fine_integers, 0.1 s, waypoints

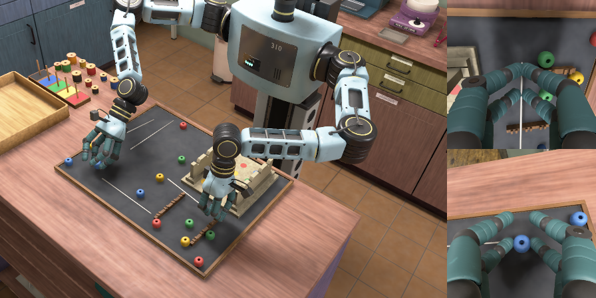R 633 -201 62, 75 4 -66, -6 -99 -13, 16, tips 18 -16 131, 19 16 131, -19 18 132, -19 -18 132. L 553 166 55, 15 5 -99, 99 0 15, 0, tips 19 5 129, 19 -4 129, -19 -8 131, -19 8 131. Base. Camera 1174 576 949, -62 -41 -67, -61 79 8
63329,-20098,6227,-27750,1571,-12542,1619,1850,-1614,13128,1857,1624,13119,-1857,1806,13163,-1857,-1766,13177,55288,16599,5465,21646,21646,2268,0,1854,514,12932,1857,-439,12910,-1857,-781,13089,-1857,788,13068,0,0,0

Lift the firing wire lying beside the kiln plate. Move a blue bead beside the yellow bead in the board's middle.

58472,-13741,10227,-23725,8129,-6878,1610,1850,-1638,13135,1857,1665,13131,-1857,1354,13012,-1857,-1369,13059,51784,17067,13465,22332,22430,773,0,1854,528,12952,1857,-262,12846,-1857,-157,12791,-1857,178,12802,59,-34,-6
